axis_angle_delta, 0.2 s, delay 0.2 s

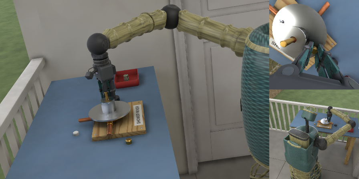R 729 -8 88, 0 0 -100, 69 -73 0, 17. Base. Camera 163 1272 702, 30 -87 -39, -95 -27 -15

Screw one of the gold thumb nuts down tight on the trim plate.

position: 0.0 0.0 -0.2; rotation: -0.94 -0.19 -0.27 0.1; gripper: 0.0
base: 0.0 0.0 0.0
